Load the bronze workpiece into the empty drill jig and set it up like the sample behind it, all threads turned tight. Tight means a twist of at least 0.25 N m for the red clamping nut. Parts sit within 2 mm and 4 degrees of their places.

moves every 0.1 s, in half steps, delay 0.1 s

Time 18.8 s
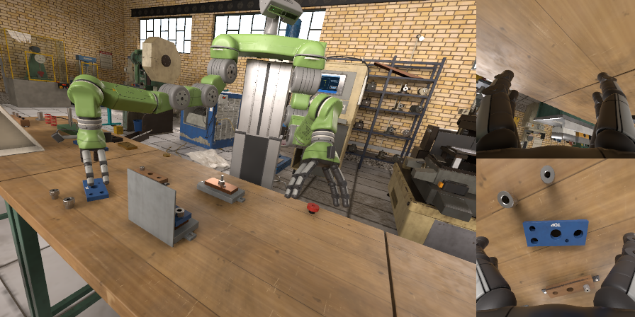C518 R393579411500600500438500578126t518399627i518602629m482602629r482398629e437516475 L559562378495588453598513515126t518575647i518425647m482426647r482574646e569540477

R501534503t500512510i500487508m500487508r500513508
R501536503t500512509i500489507m500489507r500511507
R503532504t500507504i500492505m500492505r500508505
R502520501t500502501i500495503m500495503r500505503
R502506501t500508504i500485507m500485507r500515507
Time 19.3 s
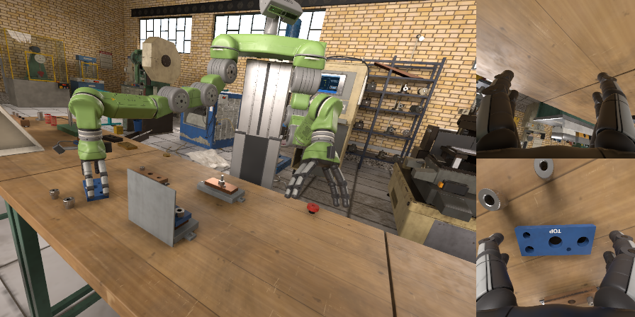C518 R393588411500600500438500578126t518415640i518587639m482587639r482413639e437518475 L559562378495588453598513515126t518575647i518425647m482426647r482574646e569540477

Rt500499500i500497502m500497502r500503502
R503498504t500506503i500489505m500489505r500511505
Rt500497499i500506497m500506497r500494497
hold
hold
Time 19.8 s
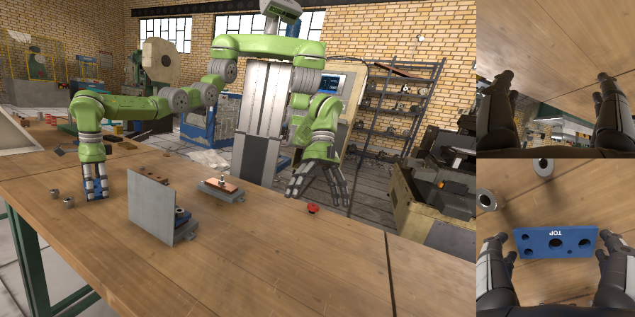C518 R393589411500600500438500578126t518418642i518579643m482579643r482421643e437519475 L559562378495588453598513515126t518575647i518425647m482426647r482574646e569540477

hold
R503500504500498500500t500508505i500496503m500496503r500504503
R503502504t500514506i500490506m500490506r500510506
R501502503t500514505i500489506m500489506r500511506
Rt500509502i500489504m500489504r500511504
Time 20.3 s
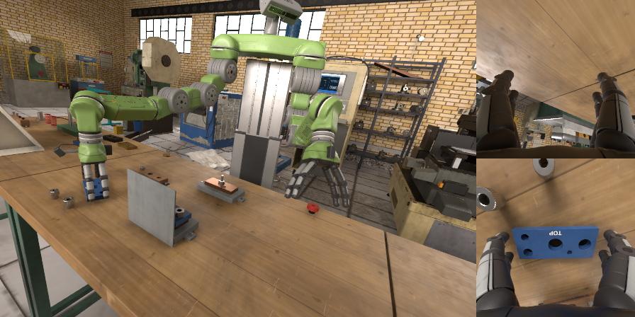C518 R393590411500600500437500578126t518426646i518578644m482578644r482422644e436519475 L559562378495588453598513515126t518575647i518425647m482426647r482574646e569540477

Rt500495498i500489501m500489501r500511501
Rt500491497i500498501m500498501r500507501
Rt500503501i500484505m500485505r500516505
Rt500518505i500466507m500466507r500535507
Rt500528506i500452504m500452504r500549505
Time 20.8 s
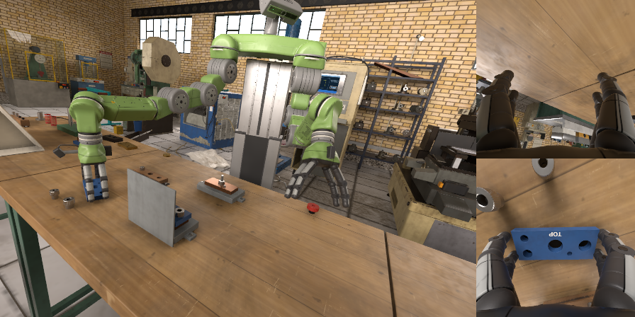C518 R393590411500600500437500578126t518423644i518572646m482572646r482428645e436519475 L559562378495588453598513515126t518575647i518425647m482426647r482574646e569540477

R504498502i500453504
Rm500454503
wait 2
R504484502
R504464502500504500500
R502430501500522500500
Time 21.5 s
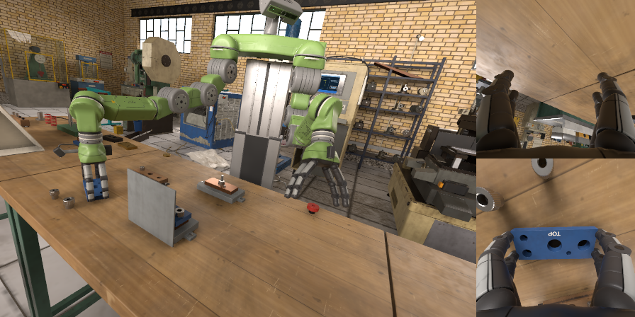C518 R393590411500600500437500578126t518427646i518569648m482569648r482427646e437519475 L559562378496588453598513515126t518575647i518425647m482426647r482574646e569540477

R507404504500542500500
R531400510499556502500
R560414515500564500500
R584440521500570500500
R598460522500574500500
